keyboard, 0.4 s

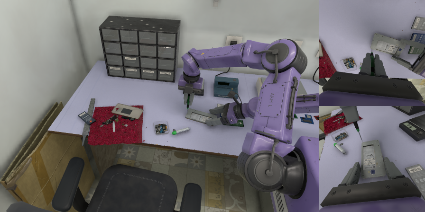R 242 736 740, -77 56 31, 37 0 93, 68. L 131 653 756, 0 100 0, 96 0 -29, 13. Camera 756, 0 67 74, 100 0 0

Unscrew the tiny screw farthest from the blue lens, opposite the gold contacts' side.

R> x9 L> s1 e44 x12
